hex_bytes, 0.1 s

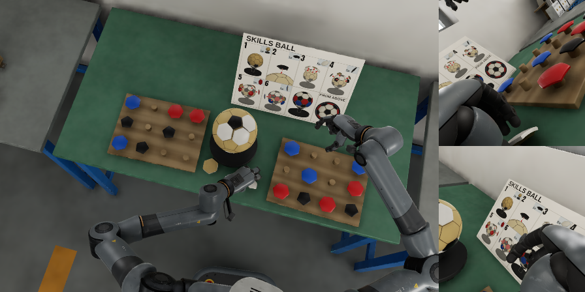R 331 1282 472, -41 91 -10, -24 0 97, 40, tips 17 7 124, 27 85 125, 6 44 75, -13 40 67. L 114 1526 393, 29 93 24, -74 37 -56, 23, tips 17 -28 123, 25 -68 125, 6 -67 124, -13 -40 65. Base. Camera 2334, 0 95 33, 100 0 0

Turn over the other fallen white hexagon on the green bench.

8008008008008008009428008008008008008008008008008008008007FF80C7F7800800800ADE8008108058008008008007F4804800800800800800800
